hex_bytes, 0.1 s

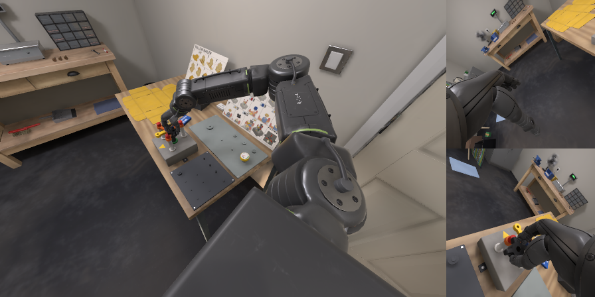R -205 415 464, 1 100 0, -91 1 41, 24, tips 13 20 104, 19 57 105, 6 58 105, -9 36 47, -18 35 43. L -468 251 71, 0 100 0, 74 0 -67, 81, tips 13 10 103, 18 -89 104, 3 -90 105, -11 -90 102, -24 -88 86. Base. Head -48 49. Camera 593, 0 75 66, 100 0 0

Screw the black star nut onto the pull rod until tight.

76F8BD77D7FF7FC756E17800800800800800800800800800800800800800800800800800800800800800000800800800800800800800800800800800800800800800800800800800800
